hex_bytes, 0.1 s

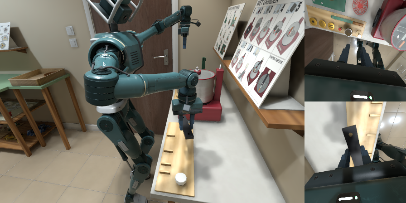R 111 404 543, 0 100 0, -100 0 -3, 31. L 208 176 1138, -2 100 1, -20 1 -98, 32. Base. Camera 551, -3 45 89, 100 7 0

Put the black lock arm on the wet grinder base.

74178A7017FF802708FFF800800800800800800B62800800800
